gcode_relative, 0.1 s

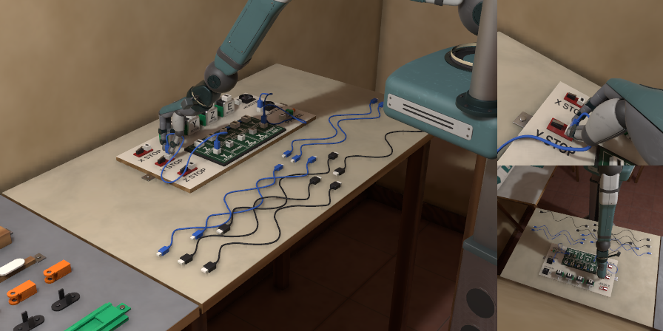R 667 319 48, -1 27 -96, 99 11 2, 0, tips 15 35 125, 16 56 126, 6 45 63. Base. Camera -654 1175 867, 67 -56 -49, -65 -76 -1

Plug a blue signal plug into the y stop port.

G91 G1 X-0.6 Y0.2 Z-1.3 A1.0 B0.2 C-0.9 S0.0
